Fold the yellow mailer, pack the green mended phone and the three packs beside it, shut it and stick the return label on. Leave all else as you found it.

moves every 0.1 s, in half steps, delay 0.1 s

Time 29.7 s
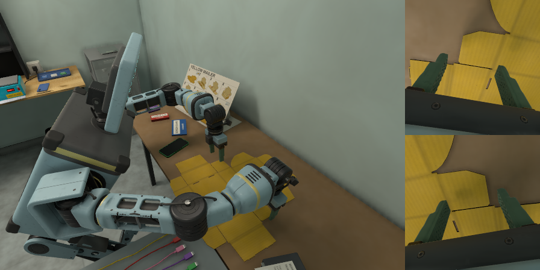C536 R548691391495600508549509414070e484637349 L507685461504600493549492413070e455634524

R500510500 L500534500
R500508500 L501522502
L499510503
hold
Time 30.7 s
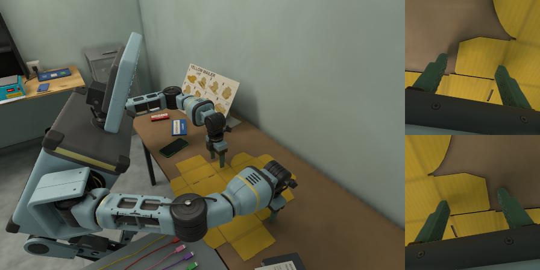C536 R548694391496600508549509414070e484637349 L508692461504600493549492413070e455638524

R500516500 L499516498
R500512500 L500512500
L500506500
hold
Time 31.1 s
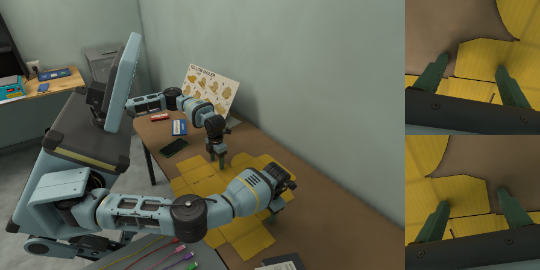C536 R548696391496600507549508413070e484639349 L507695461504600493549492413070e456640524

hold
hold
hold
L503502501
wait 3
L503506501
L502508499
hold
hold
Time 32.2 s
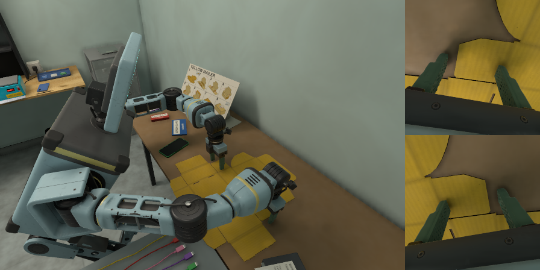C536 R548696391496600507549508413070e484639349 L508695461504600493549492413070e456640523

hold
R497506508 L507508497497500499500
R495506513 L512506492
R491506519 L514506487e503496492
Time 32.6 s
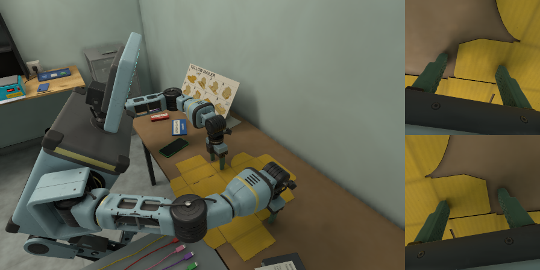C536 R548696391496600507549508413071e484639349 L508695461503600493550493414070e456640523

R490506520 L513506485
R492506517 L511506486
R495504513 L508506488
R496502511 L505502491
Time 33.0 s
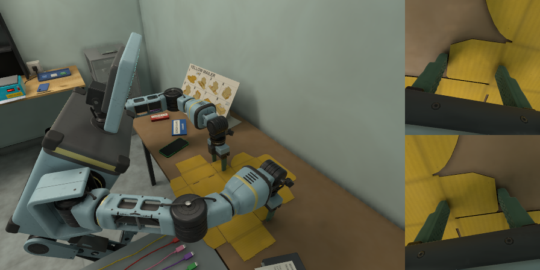C536 R546696393496600506549507413071e484639349 L510695459503600494550493414071e457639520

R497500508 L504500494
R497498508
hold
hold
R497492508 L501492493
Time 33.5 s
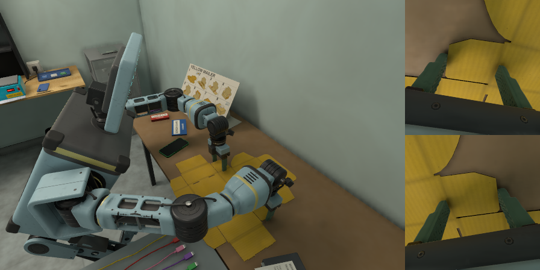C536 R546696394496600507549508413071e484639349 L510695459503600494550493414071e457639520

R495486509 L504484494
R493486514503504501500 L510486502497504499500
R492494517503508501500 L515494513499510498500
R490500520503508501500 L517500518499512498500
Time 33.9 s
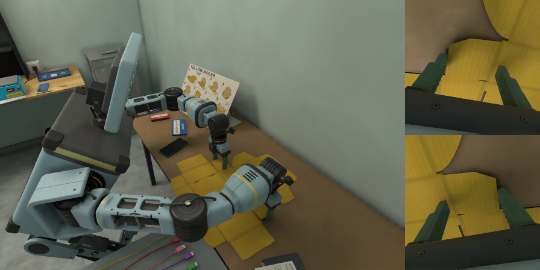C536 R546694394496600507548508412071e484638349 L511693459503600493549493413071e457638520

R489500518503510501500 L519500518497512499500
R489500518503510501500 L518498516497512499500
R490500520503510501500 L517498517497510499500
R488500521503510501500 L517500518497510499500
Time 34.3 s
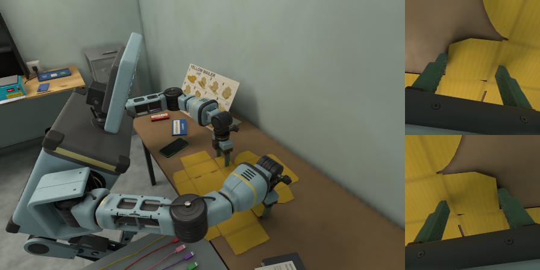C536 R544694397497600507540507409071e484638348 L515693465503600493540493409071e457639521

R488500521503510501500 L517500518497512499500
R490498520503510501500 L518500516499512498500
R489496518503510501500 L518498514499510498500
R491490518 L511490504
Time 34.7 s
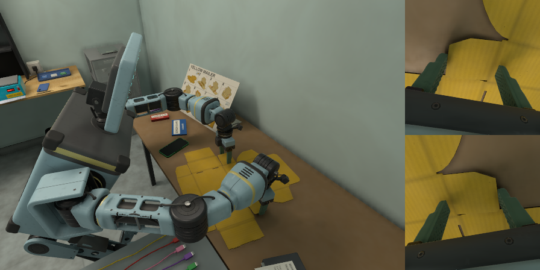C536 R543694399498600507533507406071e484637348 L518693469502600493534493406071e457639521

R493482514e499484503 L506482493497504499500
R496476515 L503478488
R496478515 L503480488
R500494504 L500490496
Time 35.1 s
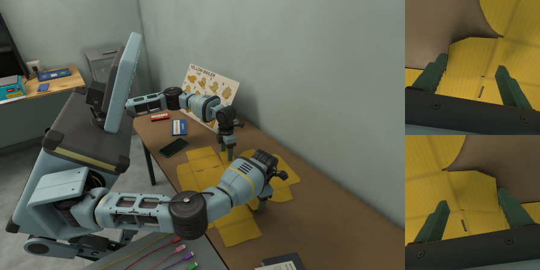C536 R542690401498600507531507405071e483635348 L519690470502600493531493405071e457638521

R501506493 L496504506
R503518488503500501500 L494518511
R506524489 L497524512
R502526495 L498526505
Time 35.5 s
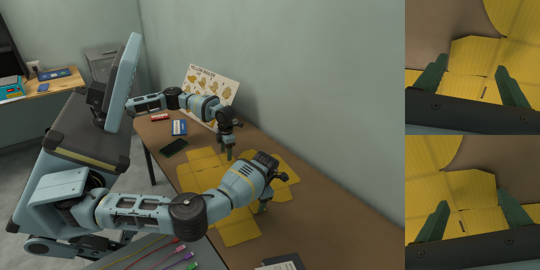C536 R542692400497600508531508405070e483635348 L519691471502600492531492405070e456638522

R500522500 L501524497e500504500
R499512507 L503512492
R496502511 L504500489
R496488511 L502488490
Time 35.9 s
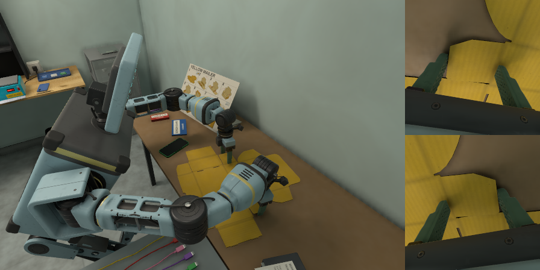C536 R542696400497600508531509405070e484638348 L519695471502600492531492405070e456640522

R495476513503500501500 L503476488497500499500
R494464520511500504500 L504462480489500494500
R491456528521498508494 L507456472479500492494
R487454539529498511500e494492492 L511454462472500491500
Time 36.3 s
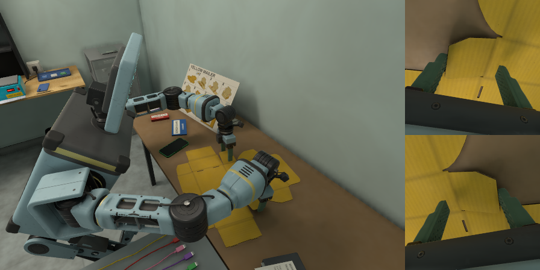C536 R542690402496599512530512405072e483636348 L520689469504599488531487406072e456638522

R483458550534498511486 L515460451466502489485
R488468541534500511500 L514470458464500488500
R487478535534500511486 L512478464466500489486
R489492534526500508500 L511492466474500492500
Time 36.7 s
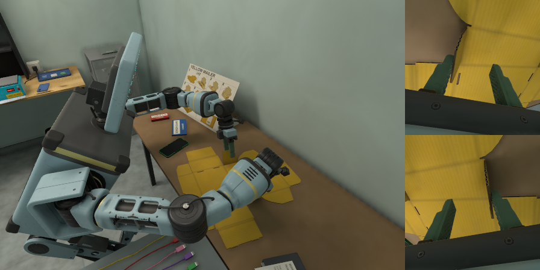C536 R539682410489593534529536411046e483636347 L522681461511593465529464412046e455639525

R489506534518500505491 L512506464482500495491
R488518536 L512520464
R487528535 L511528466497500499500
R490534531 L510534469e510510478
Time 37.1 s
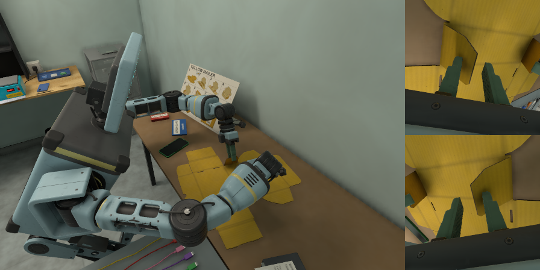C536 R536683418486588544528547416030e483640346 L525683453514589456528454416030e455644524

R492536526 L508534474
R493530519 L507530481
R497522512e501504506 L504524489
R499516507 L502516495
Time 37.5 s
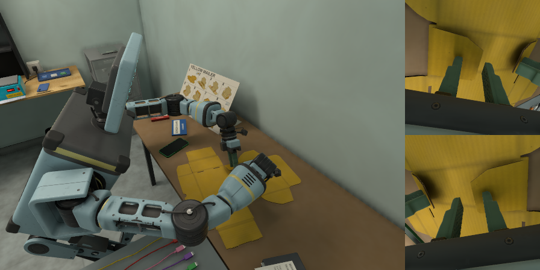C536 R534690423486589544528547416030e484644349 L526690448514588456528453416030e457646520

R499510503 L501510497
hold
R498502501501500502500
hold
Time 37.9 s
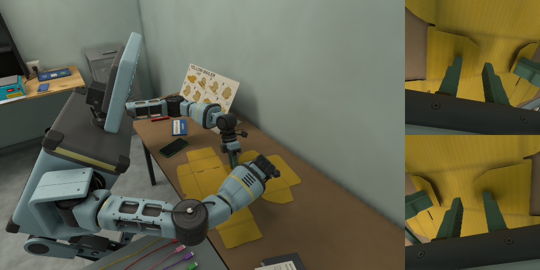C536 R534692424486589544528547416030e484644349 L526691447514588456528453416030e457647519

hold
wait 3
R504488489 L502488499
R509474476 L500474500
R513462465 L495462513
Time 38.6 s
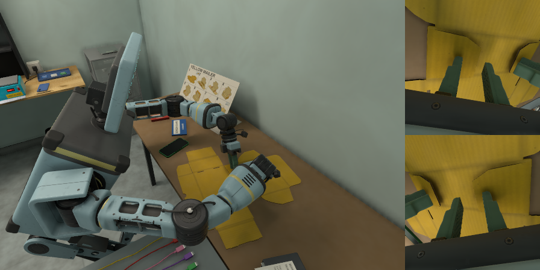C536 R534691423485588544527547416030e484644349 L526690448514589456528453416030e457647519

R512460464500500500515 L491460528499500498514
R512464464 L488464536
R513472465497498499515 L488470536503500501510
R513482465489500496500 L490480536511500506500
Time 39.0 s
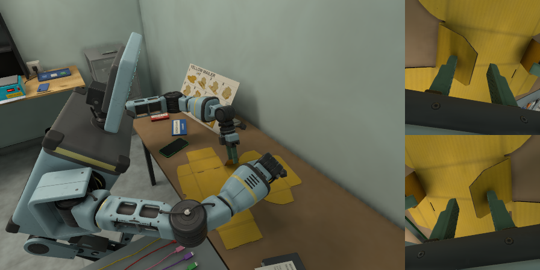C536 R537683415485588545527547416045e483640346 L525682453515588455528453416044e456644523

R510488464479500492520 L487488533519500509520
R491484462480500494500e493470481 L472484524519500507500e495466509
R472472460487500495500e486468456 L455474517515500504500
R453470451489500496500 L433472512512500503500
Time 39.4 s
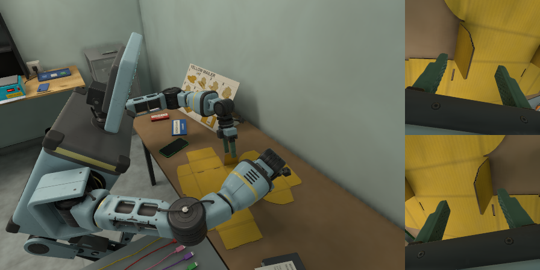C536 R538679408489593534529536411070e482636344 L521679459511593465529464412070e455638526

R439478445487500495500 L417478506513500505500
R425496444485500496500 L407496499514500507500
R416510447485500496500 L402510493514500507500
R412520448485500496500e460496428 L399518487514500507500e488490517
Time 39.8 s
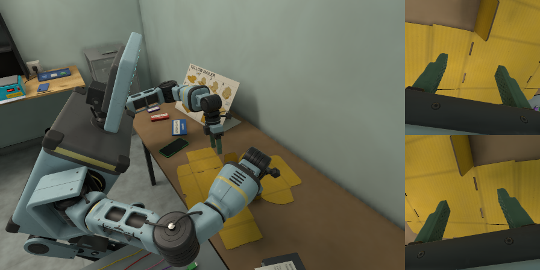C536 R525675396493596525530526408070e476632328 L504674461509597475530474408070e450633533

R412522448483500497500e459496435 L399520487514500507500e489486514
R415524451486500498500e460500443 L402524488514500507500
R420526456488498497500 L408528488511500506500
R435536464488500499500 L424536489509502505500
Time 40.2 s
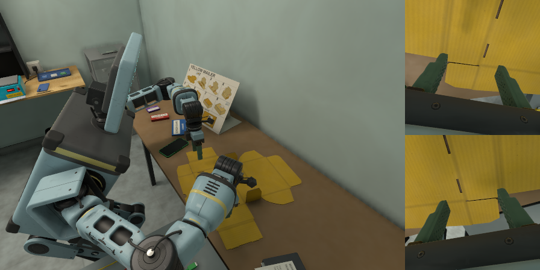C536 R507679385496599514531515406070e467631313 L482679459505599486531485406070e448631536

R452544474491500500500 L447542491506502504500
R471550485 L468550493504500503500
R486550493 L482552495
R493540499 L492540497501500502500
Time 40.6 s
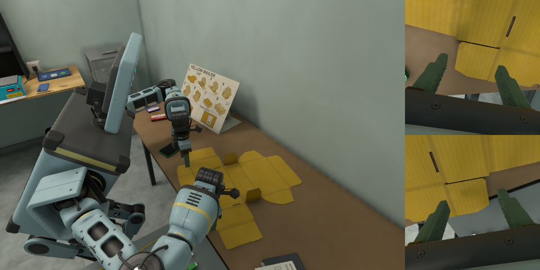C536 R495688379498600508531508405070e462635306 L470688457503600491531491405070e448635536

R496528500 L496528500e501506497
R499520498 L497520499
R500518500 L500518500
R500514500 L500514500
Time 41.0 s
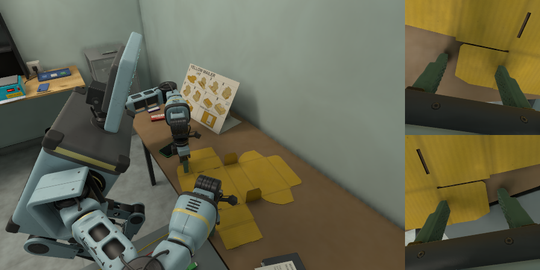C536 R494695379497600508531509405070e462637306 L469694456502600492531492405070e448637536

hold
hold
R495506509 L505506491
R491504518 L505504482
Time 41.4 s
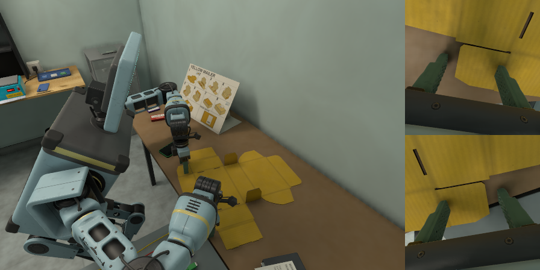C536 R494696379498600507531508405070e462638306 L469695456502600493531492405070e449638535

R489504523 L507504477
R491504519 L508504479
R494504516 L508502483
R496504511 L506502489
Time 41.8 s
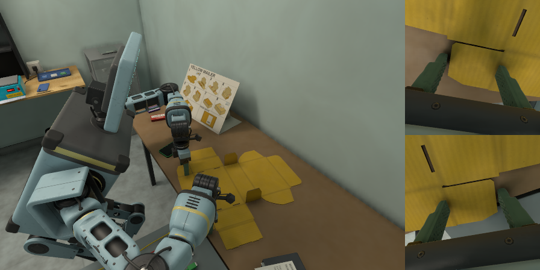C536 R493696382498600507531507405071e464638308 L469695453502600494531493405071e451638532

R497500508 L505500491
R497496508 L505494491
R495488509 L505488491
R496482511 L504480489
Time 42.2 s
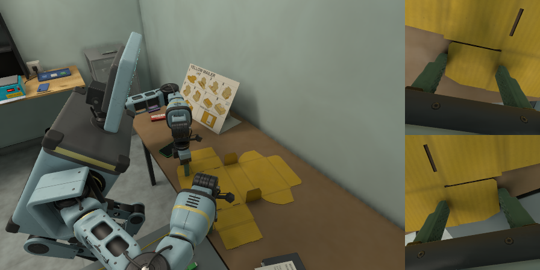C536 R493696382498600506531507405072e464638308 L470695453501600494531494405072e451638531

R495478513 L504476489
R495476513 L505476487
R494478516e502482504 L504476485
R494482516e504486505 L505480487
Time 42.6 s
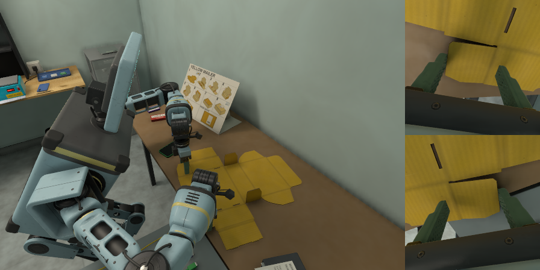C536 R493691383498600506531507405072e464636309 L470691452502600494531494405072e451636531

R498492505 L502492495e498496505
R502506495 L499506507
R503516492 L498514510
R502528490 L496526511
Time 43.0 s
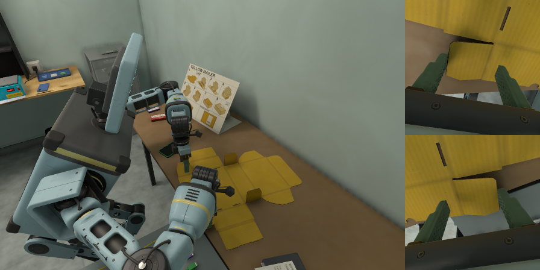C536 R493689383498600507531508405070e464634309 L470689452502600493531492405070e451634531

R502526495 L500526504
R500522500 L502522499
R499512507 L501512493
R496500511 L504500489
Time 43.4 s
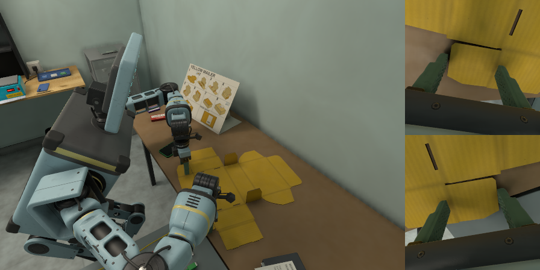C536 R493695382497600508531509405070e463636308 L470694453502600492531492405070e450638533

R496490511 L504488489
R496478511503502501500 L504476489497502499500
R495464513511502504500 L505464487489502496500
R494456520520500506495 L506456480481500493496
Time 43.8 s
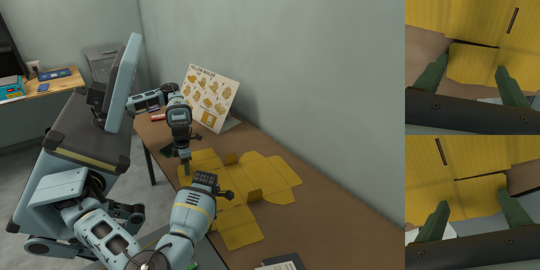C536 R492693384497600509531509405070e464636309 L470692451503600491531491405070e451637531

R491452528528500507500 L509454472473500490500
R487456535529500511487 L512456464469500490486
R488468536532498512500 L512466464469500490500
R490478536531500510487 L511478466469500490486e488512517
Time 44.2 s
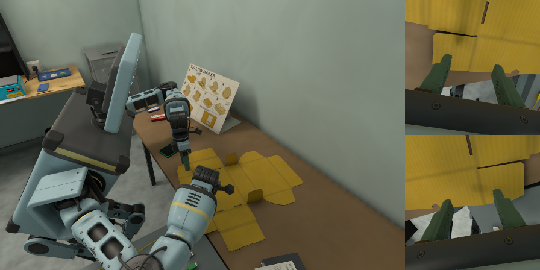C536 R490683390492596526530528409052e462635306 L472682445509596473529472409052e449637535

R489492534526500508500 L511494466474500492500e493516510
R487506535516500506491 L511508466484500494492
R489520534508500503500 L512520464492500497500
R489528534 L513526465
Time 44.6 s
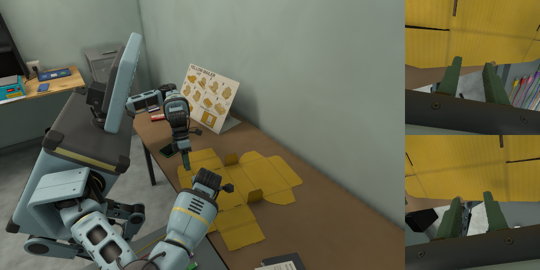C536 R488681398486589543527546415030e461638305 L475681438514589457527454415030e448640536

R490534531 L510534469
R491534528 L508534474
R493530519e510504511 L505530482
R496522511 L504522489
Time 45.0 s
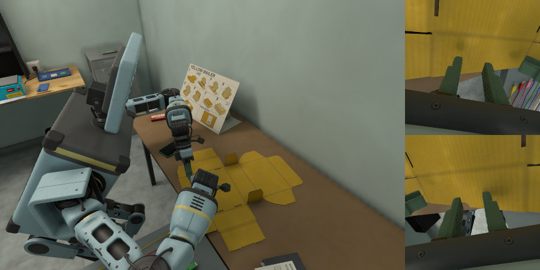C536 R486687404486588544528547416030e465641309 L477686431515588456527453416030e452644530

R500514504 L502514495
R499510503 L501510497
hold
R500502500
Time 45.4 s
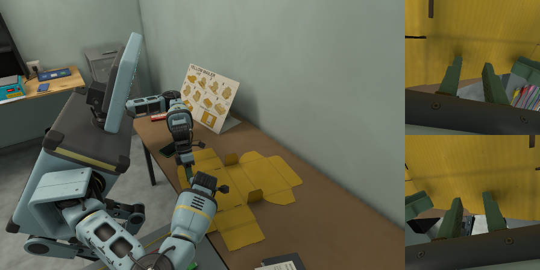C536 R485692406486588544527547416030e466642310 L478691429515588456527453416030e453646529

hold
hold
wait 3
R510490478492500497540 L496490515508500503540
R519480456482500495500 L492480535519500507500
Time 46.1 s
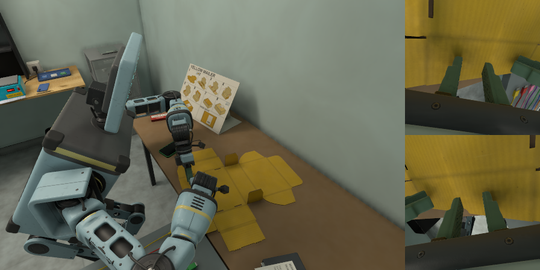C536 R485692406486589544528546416032e466642310 L477691430514589456527454416030e453647529

R525480435474500492500 L485480553526498508500
R528488423469498490500 L480490567529498511500e492458512
R531498415466498489500 L477500573532500512500
R530508418469500490500e488484488 L477508573532500512500
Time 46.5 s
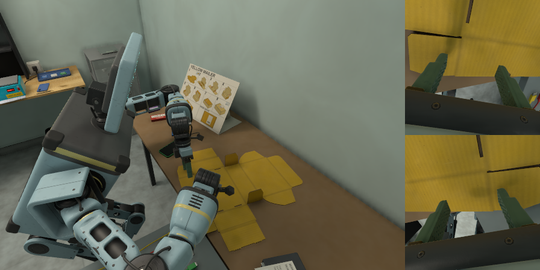C536 R491688391492596525531527409070e464637308 L474688442508596475531473409070e452639531

R524518434474500492500e491490491 L479516558526498508500
R516524453481500493500e491498491 L485524543519498507500
R508524474489498496500 L493524523511500504500
R502522490 L497522508
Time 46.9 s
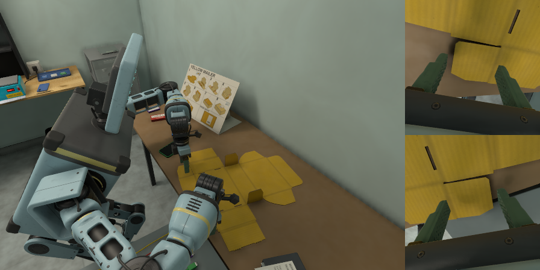C536 R496692378497600509532510406070e461636305 L470691453503600491532491406070e450636533

R501522497 L498522501
R500518500 L500520500
R501512502 L500512500
hold
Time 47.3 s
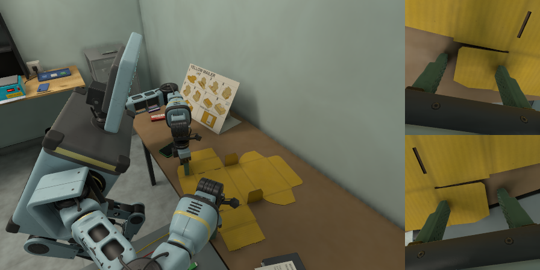C536 R496696377497600508532509406070e461637305 L470695454503600492532492406070e450638533

hold
R496504511 L503504492
R495504518 L506504484
R494502520 L508504479
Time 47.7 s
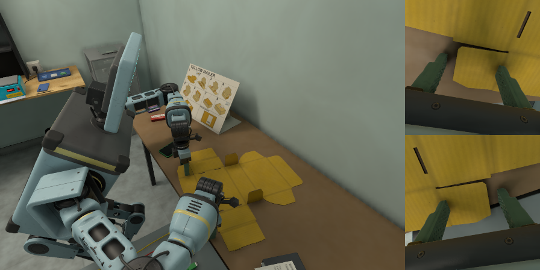C536 R495696378497600507532507406070e462637306 L470695453502600493532492406071e451638533

R493502519 L507504481
R495502513 L506504484
R498500510 L505502487
R497490508 L506496489
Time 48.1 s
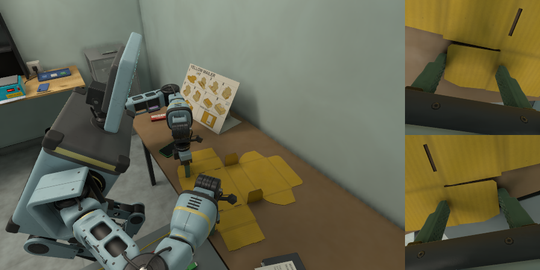C536 R494696381497600507532507406071e463637307 L471695451502600494532493406072e452638530

R498478510 L505488487
R495474513 L504480485
R494474516 L505476482
R492478517 L507476481
